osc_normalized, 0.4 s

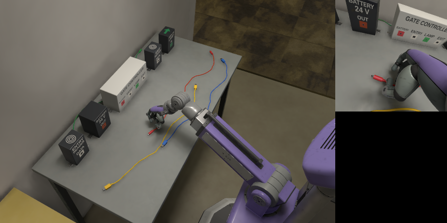R 637 -57 35, 3 35 -94, 95 -31 -9, 7, tips 17 29 104, 18 66 105, 6 36 87, -9 31 78, -18 32 71. Base. Camera 151 673 1156, 32 -57 -76, -87 -49 0

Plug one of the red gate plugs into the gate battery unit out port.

[0.002, 0.129, -0.151, -0.002, 0.001, 0.070, 0.84, 0.000, 0.000, 0.000, 0.000, 0.000, 0.000, 0.000, 0.000, 0.000, 0.000, 0.000, 0.000, 0.000, 0.000, 0.000, 0.000, 0.000, 0.000]
